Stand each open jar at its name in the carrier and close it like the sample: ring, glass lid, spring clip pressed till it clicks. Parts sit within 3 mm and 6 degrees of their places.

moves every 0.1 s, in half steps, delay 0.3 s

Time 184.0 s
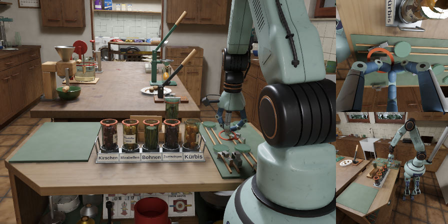C518 R553593477505600505544493590004t500489632i508505631m492505632e547464420

R449462508513554494500
R471478505508532496500
R489490502504514499500
Rt500504498i499497499m501496499
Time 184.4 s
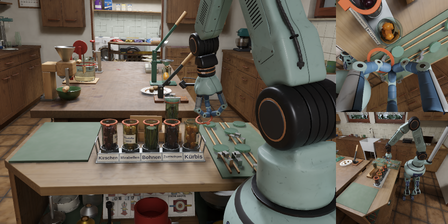C518 R537581480519598509583479551004t500489632i508505631m492505632e537461411

hold
hold
hold
hold
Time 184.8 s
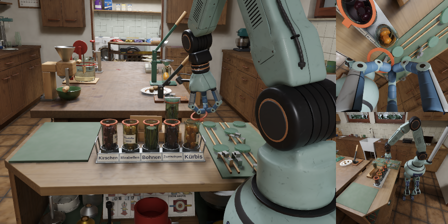C518 R535579480520597510588477542004t500489632i508505632m492505632e535461409

hold
R491508514497502503500
R483516530492502506500
R477522543489502509500
R476526545490504511500
R486526529
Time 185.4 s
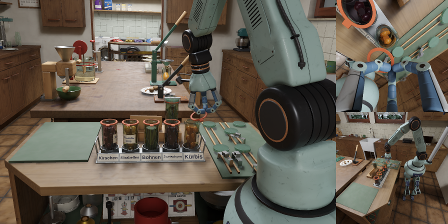C518 R534580481519598509588479542004t500489632i508505632m492505632e535461411

R496522511499500504500
R501512503
R504504501t500505496i500497499
R504502501499500502500
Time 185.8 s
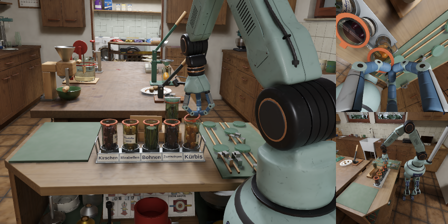C518 R530585489514599502590487541004t500489632i508505632m492505632e534468421

R506504502498500506500
R506506502494500511500
R506508502492500516500
R504510501492500516500
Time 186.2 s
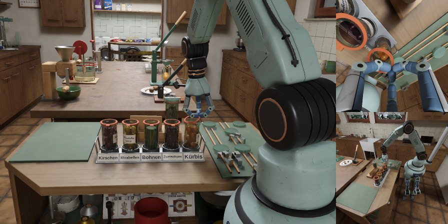C518 R530587489513599501590488541004t500489632i508505632m492505632e534469423

R504508501494500513500t500503498i500498500m501497499
R501504503496500507500t500501500i500499500m500499500
Rt500499500i501501500m499501500
R500500500t500497500i503502500m497502500
